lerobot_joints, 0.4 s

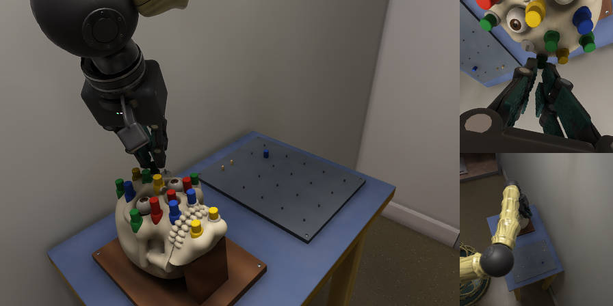R joints 128 10 68 107 -78 -82 125, 652 114 163, 35 -25 -90, 59 81 0, 10. Torso joints 461. Camera 240 244 414, 71 -46 -54, -57 -82 -5
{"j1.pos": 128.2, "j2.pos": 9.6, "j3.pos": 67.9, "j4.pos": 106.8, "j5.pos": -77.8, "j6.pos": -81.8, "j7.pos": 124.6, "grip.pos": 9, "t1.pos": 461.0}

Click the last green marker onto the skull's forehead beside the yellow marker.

{"j1.pos": 128.3, "j2.pos": 9.6, "j3.pos": 67.8, "j4.pos": 106.8, "j5.pos": -77.7, "j6.pos": -81.7, "j7.pos": 124.5, "grip.pos": 23, "t1.pos": 461.0}
